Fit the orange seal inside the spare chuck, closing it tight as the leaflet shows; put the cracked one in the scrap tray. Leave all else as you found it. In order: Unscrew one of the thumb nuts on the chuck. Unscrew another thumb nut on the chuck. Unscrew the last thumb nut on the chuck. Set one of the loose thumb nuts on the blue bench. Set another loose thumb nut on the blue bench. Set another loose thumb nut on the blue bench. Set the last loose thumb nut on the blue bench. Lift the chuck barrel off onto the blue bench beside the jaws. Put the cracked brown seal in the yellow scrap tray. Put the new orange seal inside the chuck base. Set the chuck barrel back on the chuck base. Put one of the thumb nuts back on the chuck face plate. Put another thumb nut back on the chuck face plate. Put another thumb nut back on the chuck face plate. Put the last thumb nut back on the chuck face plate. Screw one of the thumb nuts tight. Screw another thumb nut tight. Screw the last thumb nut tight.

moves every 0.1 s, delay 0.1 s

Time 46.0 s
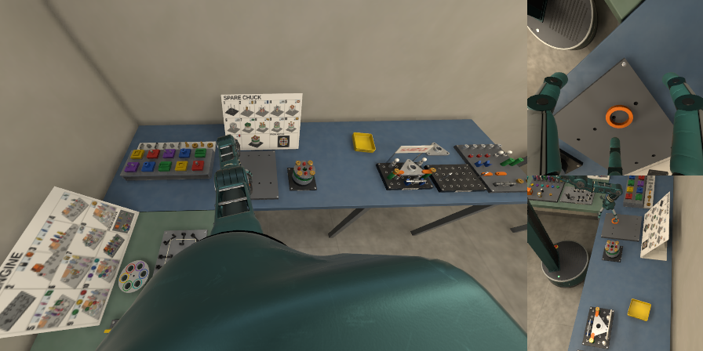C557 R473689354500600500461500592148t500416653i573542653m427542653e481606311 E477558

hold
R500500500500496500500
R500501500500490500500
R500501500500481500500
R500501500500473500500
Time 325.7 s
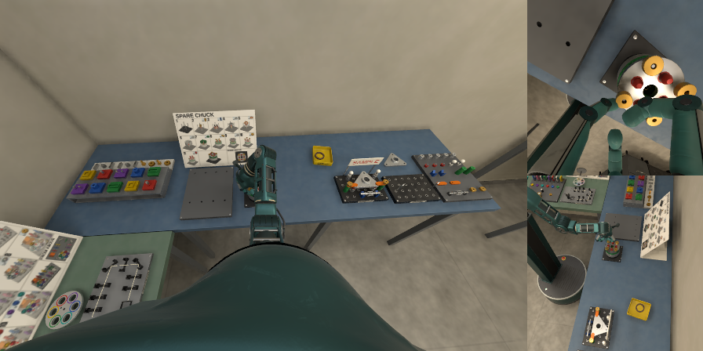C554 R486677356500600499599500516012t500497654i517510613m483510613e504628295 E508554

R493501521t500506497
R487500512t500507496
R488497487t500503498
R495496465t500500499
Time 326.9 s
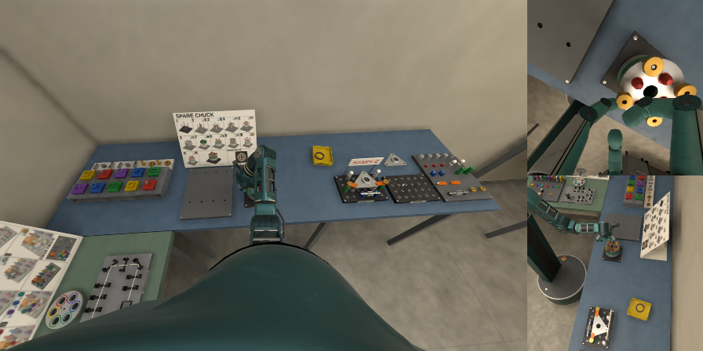C554 R486677356500600499599500516012t500497654i517510613m483510613e504628296 E508554

R493501520t500506497
R487499512t500507496
R488497487t500503498
R495496466t500499500
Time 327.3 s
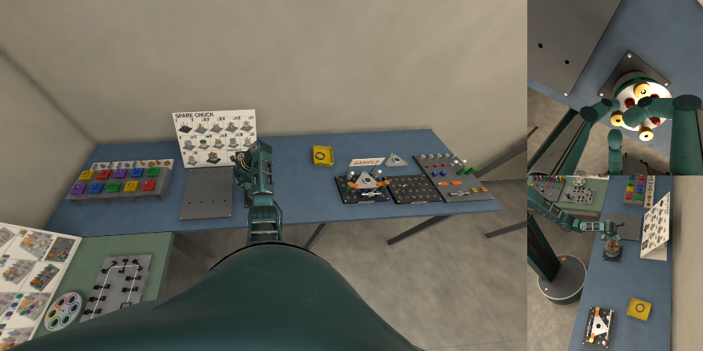C555 R482678361500600499599500516010t500501652i517510613m483510613e502624297 E508554

R510499468t500499501
R523501485t500499501
R520502497
hold
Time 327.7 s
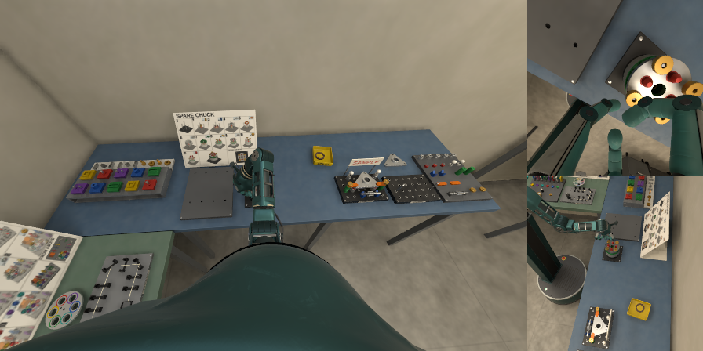C554 R486677352500600501599500516010t500500652i517510613m483510613e505631290 E508554

hold
hold
hold
hold
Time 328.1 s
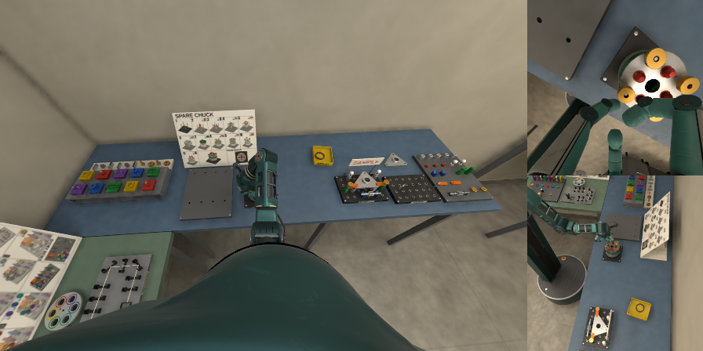C554 R488677351500600500599500516010t500500653i517510613m483510613e505631289 E508554

R501501509
R501502517
R497501516
R494500515
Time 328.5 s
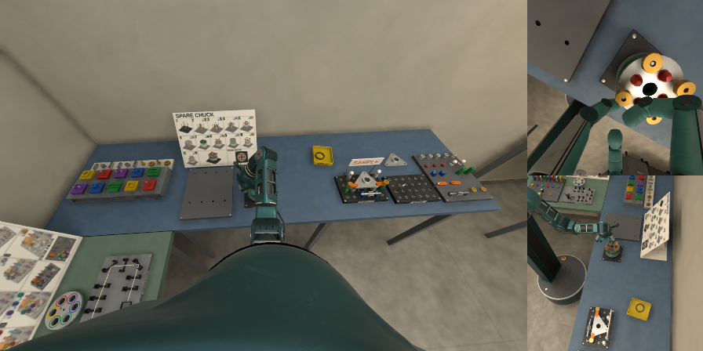C554 R488678354500600498599500516010t500500653i517510613m483510613e505629292 E508554

R495500519
R498501520
R493501519t500507496
R486499512t500508496
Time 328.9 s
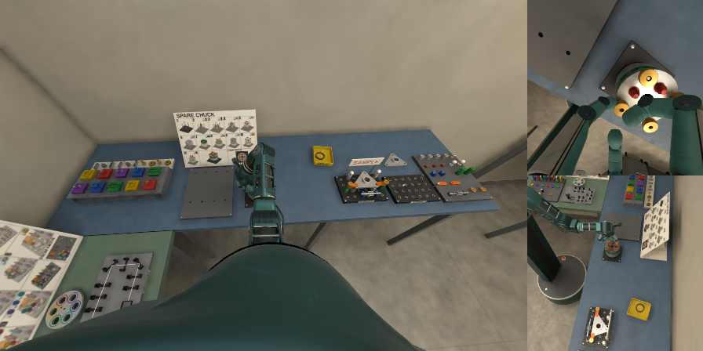C554 R486677359500600499599500516014t500494655i517510613m483510613e505626297 E508554

R488497489t500508496
R495497466t500502499
R510499469t500499501
R523500486t500498501
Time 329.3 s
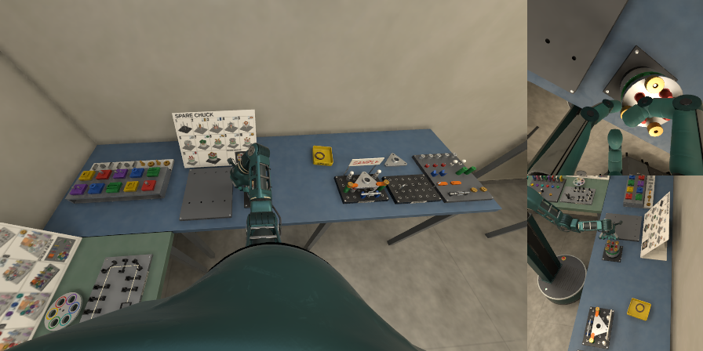C554 R481677355500600500599500516011t500503651i517510613m483510613e502629292 E508554

R520502505t500498501
R508503516
R498502516
R493500515
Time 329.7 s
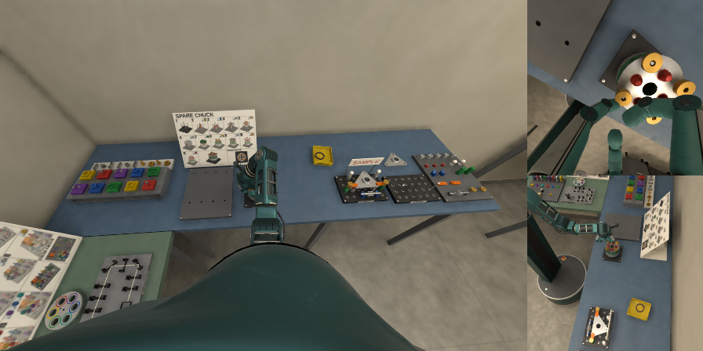C554 R487678354500600499599500516010t500499653i517510613m483510613e505629292 E508554

R494500519
R497501521t500504498
R493501520t500507497
R487499512t500508496
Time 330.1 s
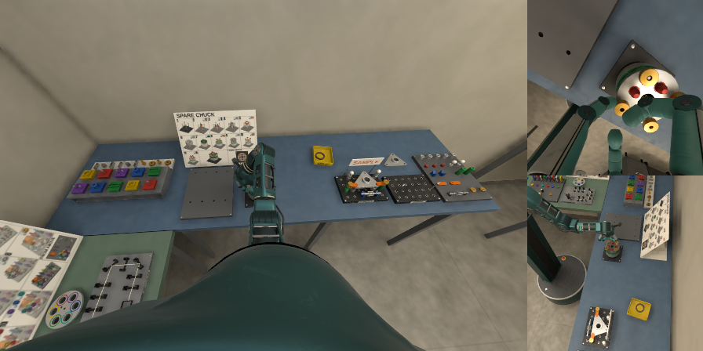C554 R486677359500600500599500516013t500494655i517510613m483510613e505626297 E508554

R488497488t500507496
R495496466t500502499
R510499469t500499501
R523501487t500498501
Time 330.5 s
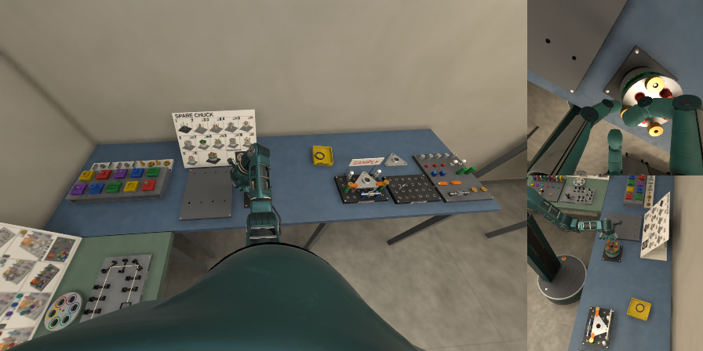C554 R481677355500600500599500516011t500502651i517510613m483510613e502629292 E508554

R519503505
R508503516
R498501516
R494499515
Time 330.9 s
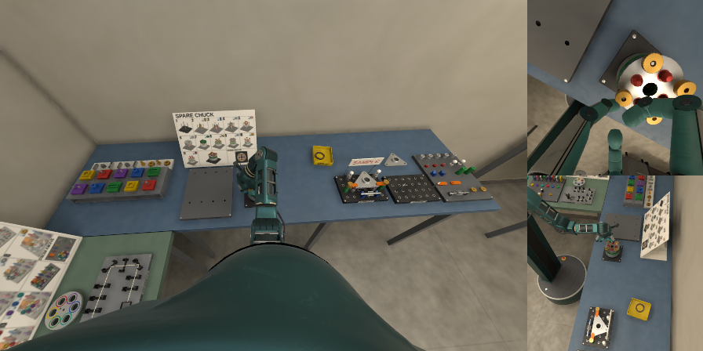C554 R487678354500600499599500516010t500500653i517510613m483510613e505629292 E508554

R494500519t500501500
R497501521
R493501520t500506497
R487500512t500508496
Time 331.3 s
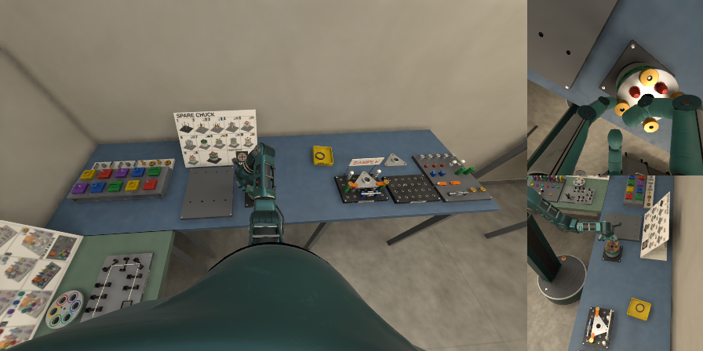C554 R486677359500600500599500516013t500494655i517510613m483510613e505626297 E508554

R487497487t500504498
R494496466t500501500
R510499469t500499501
R523501486
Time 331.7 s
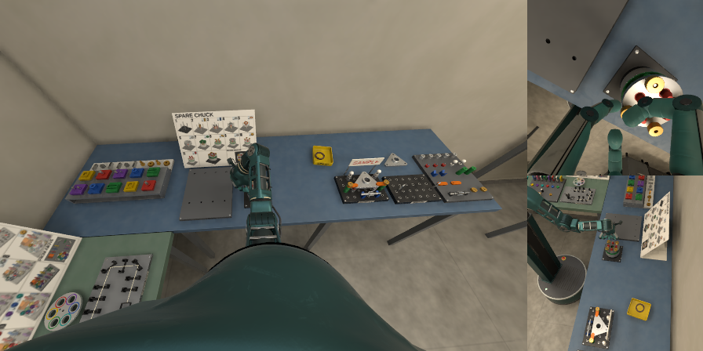C554 R481677355500600500599500516011t500502652i517510613m483510613e502629292 E508554

R520502505t500499500
R508503516
R498502517
R494500515
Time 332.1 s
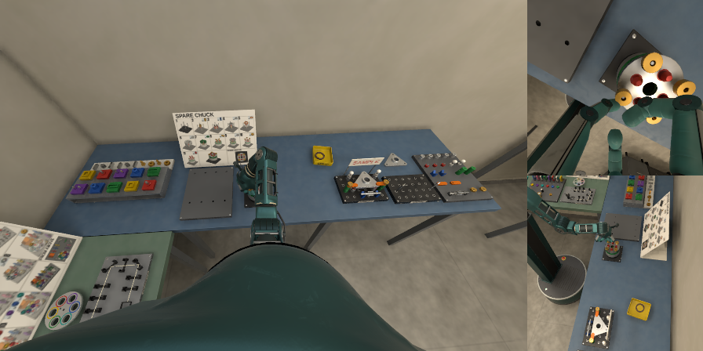C554 R487678353500600499599500516010t500500653i517510613m483510613e504629292 E508554

R495499519
R497501521
R492501521
R486500513t500507497
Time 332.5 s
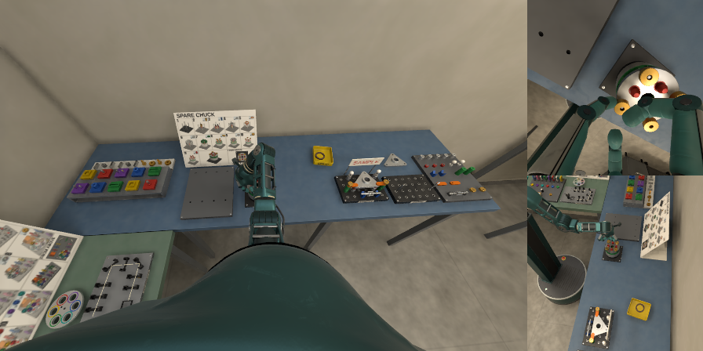C554 R486677359500600500599500516014t500494655i517510613m483510613e505626297 E508554

R488497488t500507497
R495496466t500502499
R510499468
R523501485t500498501
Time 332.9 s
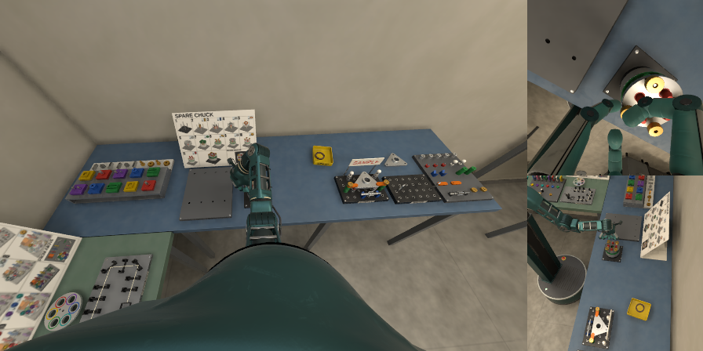C554 R481677355500600500599500516011t500502652i517510613m483510613e502629292 E508554

R520502497
hold
hold
hold
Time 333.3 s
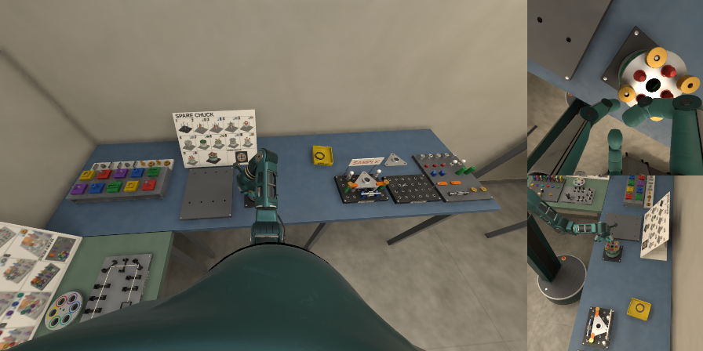C554 R488677351500600500599500516010t500500653i517510613m483510613e505631289 E508554

hold
hold
R501500509
R500501517
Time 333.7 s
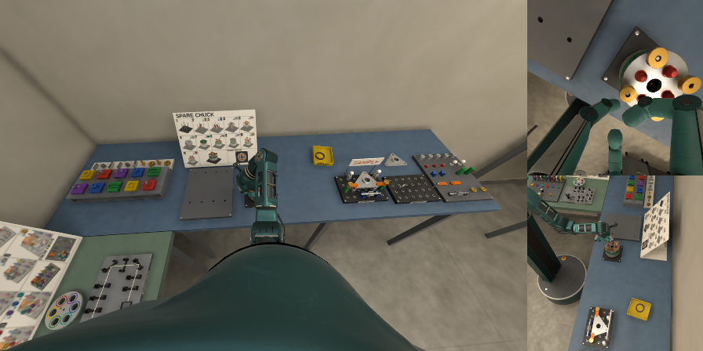C554 R488677351500600500599500516010t500500653i517510613m483510613e505631290 E508554

R497501516
R494500515
R495500518
R497501520t500505497
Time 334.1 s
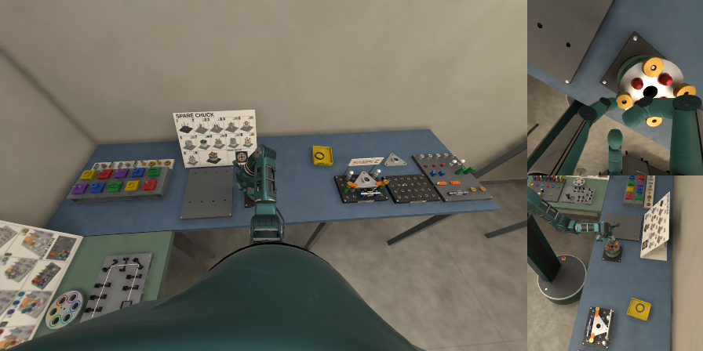C554 R486677356500600499599500516013t500496655i517510613m483510613e504628296 E508554

R493501519t500507496
R487499511t500508496
R487497487
R495497466t500500501
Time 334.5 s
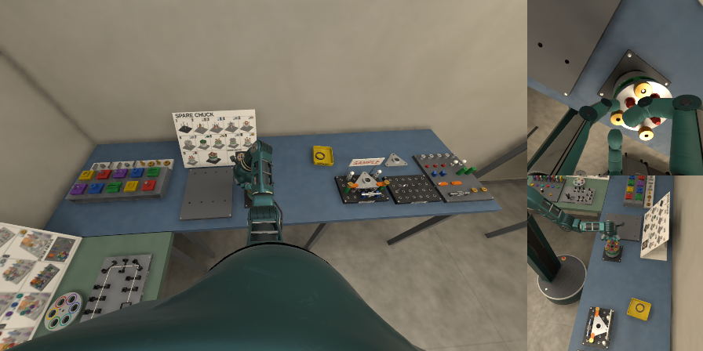C555 R482678361500600499599500516010t500501652i517510613m483510613e502624297 E508554

R510499469t500498501
R523500487
R520502506
R508503516
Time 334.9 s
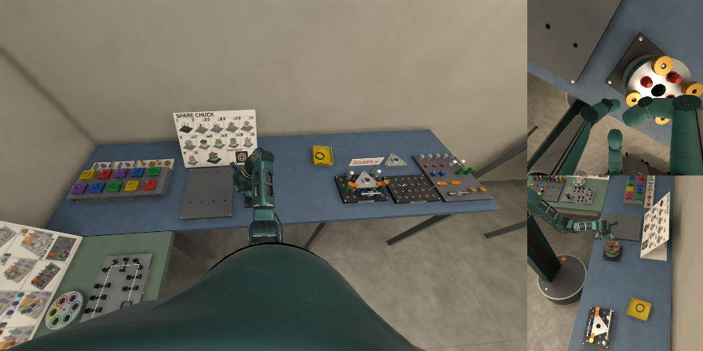C554 R486677352500600501599500516010t500500652i517510613m483510613e505631290 E508554

R498502516
R494500515
R495500519
R497501520t500505498
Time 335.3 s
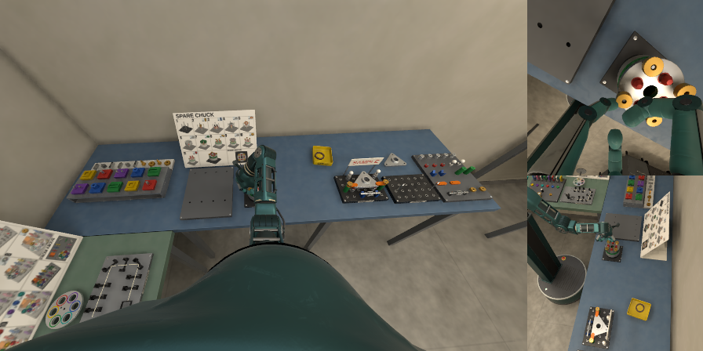C554 R486677356500600499599500516012t500496654i517510613m483510613e504628296 E508554

R493501520
R487499512t500507497
R487497487
R494497466t500500499
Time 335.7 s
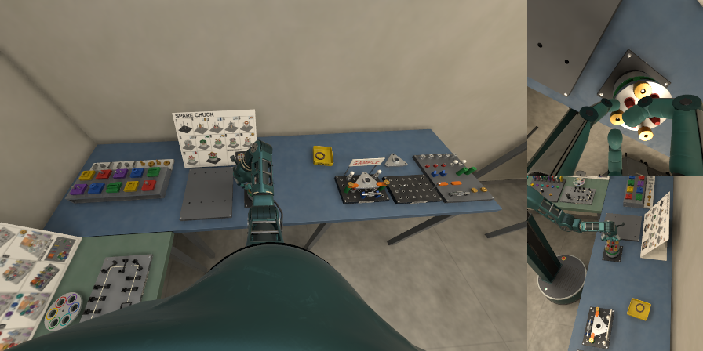C555 R482678361500600499599500516010t500500653i517510613m483510613e502624297 E508554

R510499469t500499500
R523500486
R520502505
R508504516
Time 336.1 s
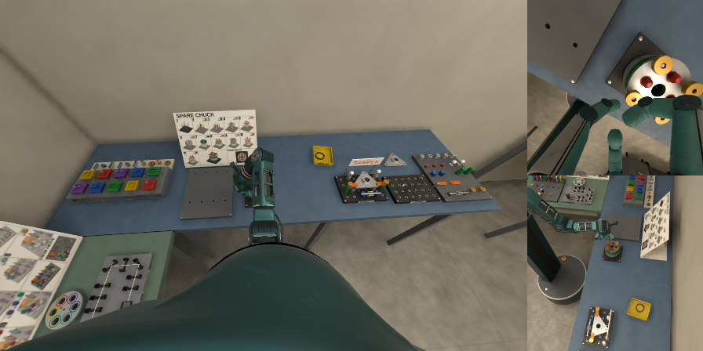C554 R486677352500600501599500516010t500500652i517510613m483510613e505631290 E508554

R498502516
R493499515
R494499519t500501500
R497501520
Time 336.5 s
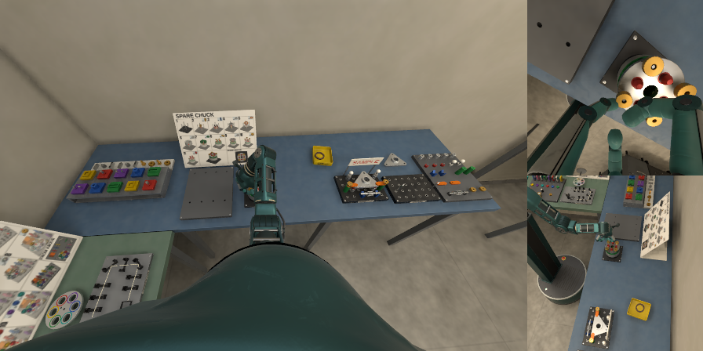C554 R486677356500600499599500516012t500496654i517510613m483510613e504628295 E508554

R493501520t500506497
R487500512t500508497
R488497488t500506497
R494497466t500501500
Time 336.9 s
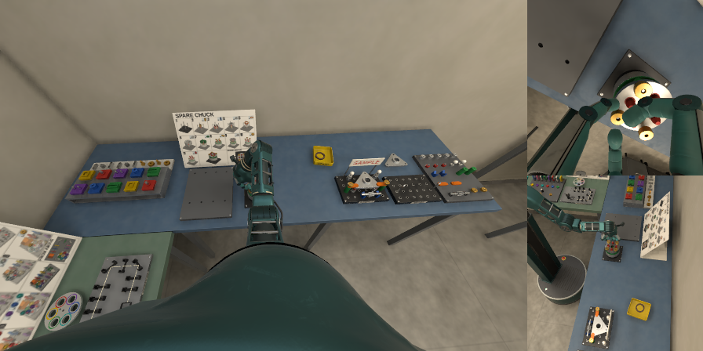C555 R482678361500600499599500516010t500500653i517510613m483510613e502624297 E508554

R510499469t500498500
R523500486t500498501
R520502505
R508504516
